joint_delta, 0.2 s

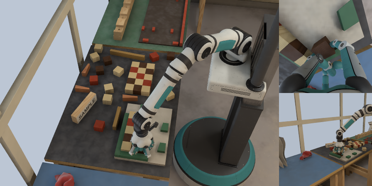R joints -55 60 73 0 47 -40, 430 532 61, -1 -1 -100, -8 100 -1, 39, tips 0 28 100, 31 -9 150, 16 22 109, -16 22 109, -31 -9 151. Torso joints 771. Base. Camera 220 1347 1467, 17 -63 -76, -97 -25 -1

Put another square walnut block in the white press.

R499508493500497500499t500500500i492501498m500500500r500500500l509501498 B500500500
